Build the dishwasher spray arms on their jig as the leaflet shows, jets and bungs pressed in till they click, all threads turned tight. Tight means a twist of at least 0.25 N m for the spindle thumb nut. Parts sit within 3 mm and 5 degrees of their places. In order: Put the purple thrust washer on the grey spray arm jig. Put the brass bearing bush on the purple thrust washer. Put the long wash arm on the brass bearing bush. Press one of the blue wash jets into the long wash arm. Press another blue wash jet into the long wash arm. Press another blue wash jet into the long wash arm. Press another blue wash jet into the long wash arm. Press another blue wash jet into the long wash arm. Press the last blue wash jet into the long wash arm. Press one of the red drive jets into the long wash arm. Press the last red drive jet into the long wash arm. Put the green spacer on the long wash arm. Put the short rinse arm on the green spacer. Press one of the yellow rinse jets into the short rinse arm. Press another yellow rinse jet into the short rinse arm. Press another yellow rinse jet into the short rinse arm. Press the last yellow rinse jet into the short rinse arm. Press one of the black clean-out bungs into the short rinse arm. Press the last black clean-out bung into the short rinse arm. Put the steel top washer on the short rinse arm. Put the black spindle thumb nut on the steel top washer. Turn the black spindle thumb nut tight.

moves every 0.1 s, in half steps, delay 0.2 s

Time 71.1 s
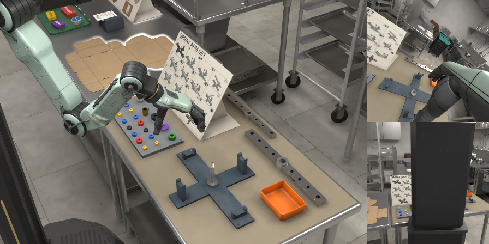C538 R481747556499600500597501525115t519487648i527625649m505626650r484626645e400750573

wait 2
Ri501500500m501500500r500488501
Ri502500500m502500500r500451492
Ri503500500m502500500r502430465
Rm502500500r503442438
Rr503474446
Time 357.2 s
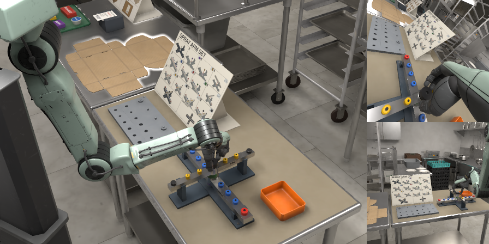C538 R509788557501600500514500599041t519526649i530586650m508586650r487549579e428745518

R501500502499434503500t500506500i500495500m500495500
R500498500499456503500t500509500i500492500m500492500
R500498500499478503500t500506500i500494500m500495500
Rt500500499i500499500m500495500
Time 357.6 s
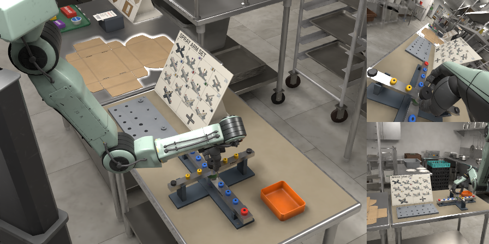C538 R510788557501600500461500592034t519530649i530583650m508583650r487549579e442740521

R498500501t500505498i500496499m500498499
Rt501513497i500493498m500496498r500500498
R499500498500502500500t501516497i499492498m500495498r500500496
R499500498500514500500
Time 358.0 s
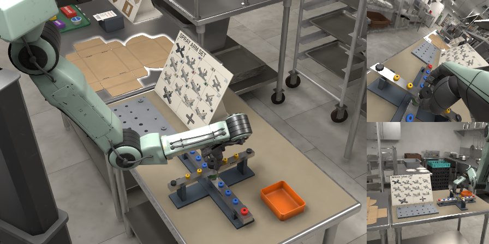C538 R509788557500600500455500589030t519531649i531581650m508579650r487549579e443739521

R498500501500530500500m500495498r500500497
R498500501499552498500t502515496i499492498r500500497
R498500501499572498500t503517496i499491498m500494498r500500497
R498500501500584500500t503519495m500493497r500501497
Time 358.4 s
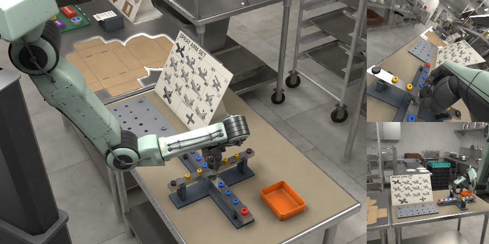C538 R509788557500600500471500596028t519532649i531580650m508579650r487549575e437742520

R498500501502586499500i499490497r500501497
R498498501501580497500r500501497
R498498501501574497500r500501497
R501498502501572497500
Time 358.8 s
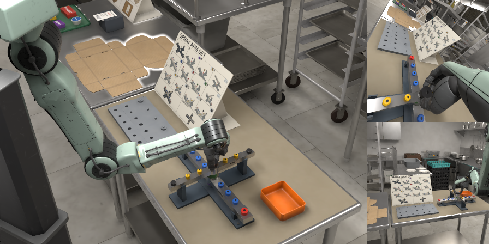C538 R509788557499600500532501595028t519533649i531580650m508579649r487550571e419748518

R501498502501568497500t504519495r500501498
R501496502501562497500
R501496502499560498500
R502496504499560498500
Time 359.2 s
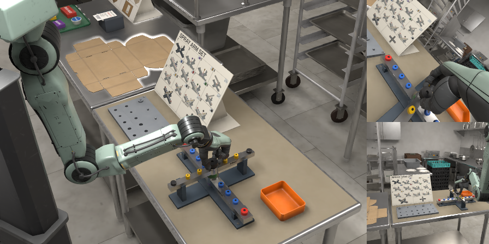C538 R509788557499600500576500565028t519532649i531580650m508579649r487551568e406749517

R502496504501558497500
R502496504501558497500
R502496504499558498500
R504496503499558498500
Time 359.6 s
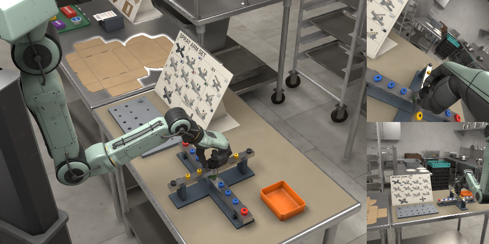C538 R509789557499600500597501526028t519532649i531580650m508579649r487551567e402749517

R504496503499560498500
R504496503499562498500
R504496503500564500500
R504496503500570500500t505520495
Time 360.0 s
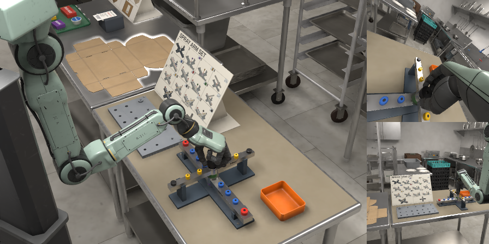C538 R509789557500600500598500481028t519532649i531580650m508579649r487551567e405749519

R505498502500574500500
R505498502500578500500
R505496502498582501500
R505498502498570501500
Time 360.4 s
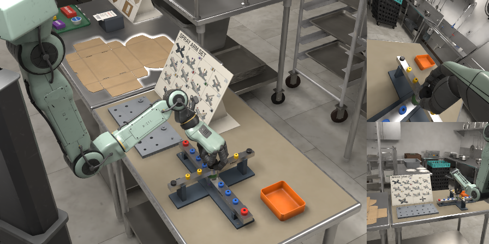C538 R509789557500600501574501433028t519532649i531579650m508578649r487551567e415747527

R507498501498548501500t504518495i498491498m499494498
R506496499498524501500t502508498i499496499m500497499
R504498500498502501500t501500500i501500500m501500500
R504498500500486500500t501500500i501501500m501501500
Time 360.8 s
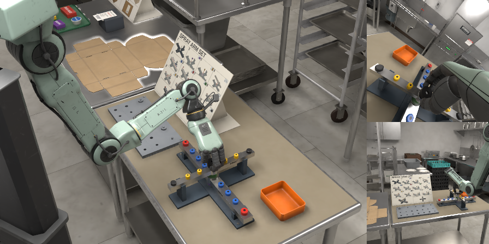C538 R509789557500600500538500407028t519532649i531579650m508578649r487551567e425744534

R504498500499472498500t501500500i500501500m500501500
R503498501499452498500t501500500i500501500m500501500
R500500500500430500500t501499500i500503500m500502500
R499498498500422500500t500495500i500506500m500506500r500499502
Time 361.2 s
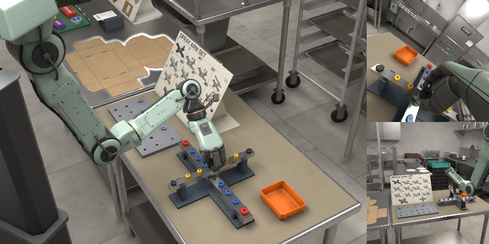C538 R509788557500600500556500417032t519529649i531581650m508580649r487551567e420746530

R499498498499424498500t500495499i499504500m500507500r500498506
R500500500499426498500t500498499m500504500r500499506
R500502500502432499500r500499507
R500500500502438499500t500501500m500499500r500499506
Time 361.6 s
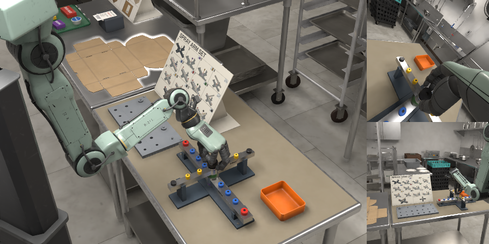C538 R509788557500600499590500456042t519525649i531586650m508587650r487550571e408749521

R499500498502440499500r500499505
R499500498500442500500
R500500500502444499500
R500502500502444499500r500500501
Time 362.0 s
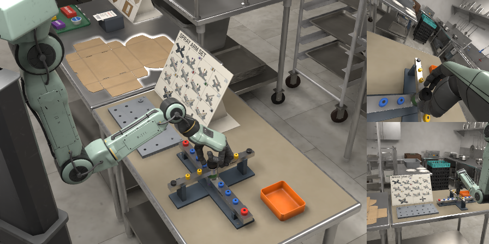C538 R509788557499600499600501503041t519526648i531586650m508586650r487548579e403749517

R499502498500444500500
R500500500500442500500
R500500500500442500500
R502500499500442500500
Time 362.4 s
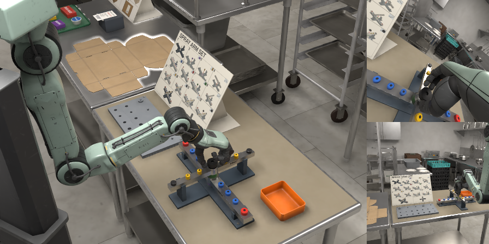C538 R509788557500600499589500546041t519526648i531586650m508586650r487548580e404749517

R500502500501438502500
R500500500501432502500
R502500499499428503500
R502502499499424503500
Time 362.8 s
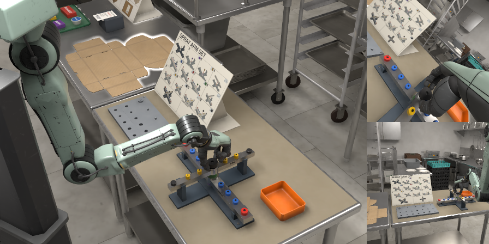C538 R509788557501600500558500581041t519526648i531586650m508586650r487548580e414748518

R500502500499418503500
R500500500498414501500
R500498500499414503500i500499500
R500498500499430503500t500504500i500496500m500496500
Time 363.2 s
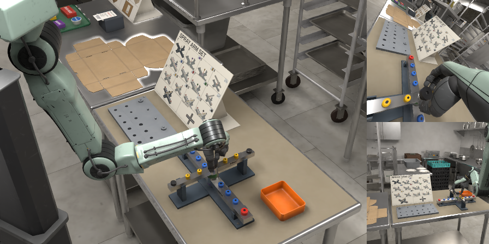C538 R509788557501600500502500600041t519526648i531586650m508586650r487548580e431744519

R500500500499454503500t500507500i500492500m500493500
R498500501499474503500t500510500i500490500m500490500
Rt500509500i500499500m500495500
Rt500501500i500497499m499500500
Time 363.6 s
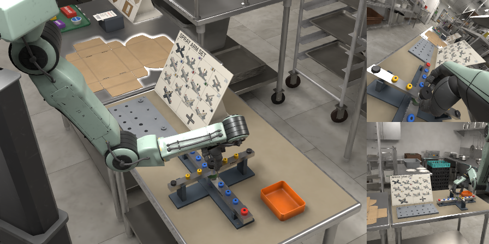C538 R510788557500600500457500590032t519530649i531581650m508581650r487548580e443740521

Rt501507498i499494499m500498499r500500498
Rt501513497i499491498m500494498r500500496
Rt501513497m500494498
R499500498500504500500t501515497i499490498m500493498r500500496
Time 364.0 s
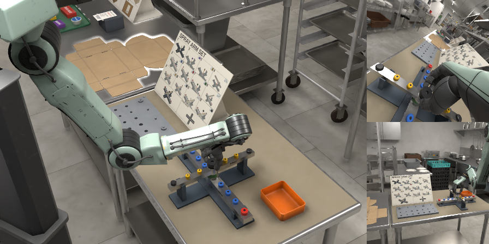C538 R509788557500600500455500589029t519531649i531580651m508579650r487548578e443739521

R499500498500518500500r500500497
R499500498500536500500r500500497
R499500498500560500500t503517495i498490497m499492497r500501497
R499500498499578498500t504519495i498489497r500501497
